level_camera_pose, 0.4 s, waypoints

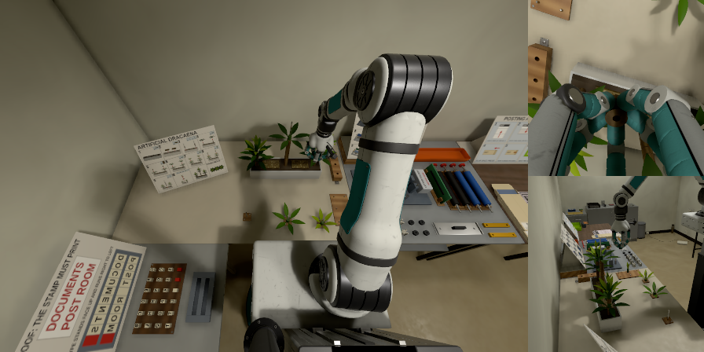R 237 721 566, 1 100 0, -81 1 59, 15, tips 0 -15 146, 14 -5 146, 10 13 146, -9 13 146, -15 -5 146. Base. Head 0 57. Camera 1048, 0 84 54, 100 0 0
R559680392501600500419501559015t500500500i500500500m500500500r500500500l500500500 B500500500 E500500

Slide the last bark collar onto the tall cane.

R540655414501600499419502559000t500508495i488503494m492490493r507491494l512506493
